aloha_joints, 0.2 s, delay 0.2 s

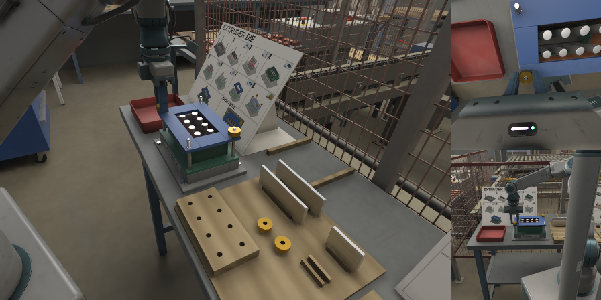R joints 33 45 71 103 -46 68 -104, 533 129 117, 0 0 -100, -38 -92 0, 27. Torso joints 505. Base. Camera 143 -404 427, 64 51 -57, 64 -76 3
[0.577, 0.779, 1.244, 1.800, -0.805, 1.184, -1.823, 0.25, 0.505, 0.000, 0.000, 0.000]

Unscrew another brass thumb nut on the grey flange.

[0.612, 0.857, 1.338, 1.799, -0.884, 1.245, -2.301, 0.16, 0.505, 0.000, 0.000, 0.000]
